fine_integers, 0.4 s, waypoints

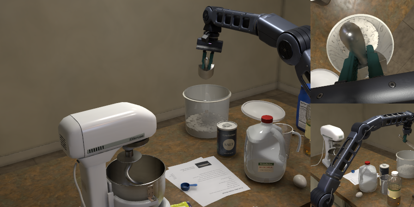R 1018 -51 337, 0 18 -98, 67 73 14, 17. Camera -424 1023 891, 81 -45 -38, -50 -86 -4
101760,-5102,33651,-11044,-28622,-2667,1674

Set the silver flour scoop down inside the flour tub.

102400,-5682,19778,-10672,-27244,-3020,0
